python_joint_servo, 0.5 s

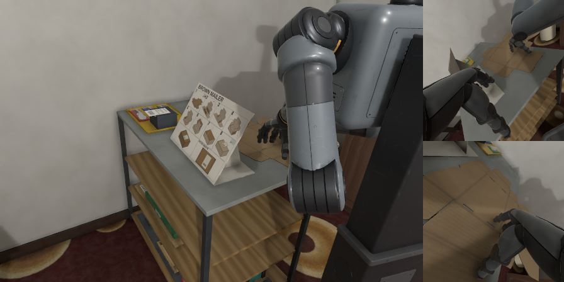R joints 14 18 -41 81 2 -53 30, 556 -108 838, -4 -12 -99, 96 28 -7, 74, tips 17 -13 122, 30 112 121, 6 44 75, -13 40 67. L joints -43 17 -50 140 -39 -66 37, 285 101 993, 0 0 -100, -100 0 0, 96, tips 17 13 122, 29 -106 123, 6 -107 125, -18 -107 121. Torso joints 827. Base. Camera -467 567 1447, 85 -26 -46, -27 -96 5
right.servo_j([0.243, 0.313, -0.717, 1.416, 0.030, -0.924, 0.515])
right.gripper.move(0.074)
right.move_thumb(0.017, -0.013, 0.122)
right.move_index(0.030, 0.112, 0.121)
right.move_middle(0.006, 0.044, 0.075)
right.move_ring(-0.013, 0.040, 0.067)
left.servo_j([-0.758, 0.293, -0.864, 2.437, -0.688, -1.147, 0.641])
left.gripper.move(0.096)
left.move_thumb(0.017, 0.013, 0.122)
left.move_index(0.029, -0.106, 0.123)
left.move_middle(0.006, -0.107, 0.125)
left.move_ring(-0.018, -0.107, 0.121)
torso.move(0.827)
base.move(0.000, 0.000, 0.000)

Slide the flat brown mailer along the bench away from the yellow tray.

right.servo_j([0.088, 0.384, -0.717, 1.616, -0.011, -0.983, 0.515])
right.gripper.move(0.065)
right.move_index(0.027, 0.093, 0.126)
left.servo_j([-0.755, 0.291, -0.864, 2.435, -0.687, -1.149, 0.640])
base.move(0.000, 0.000, -0.001)
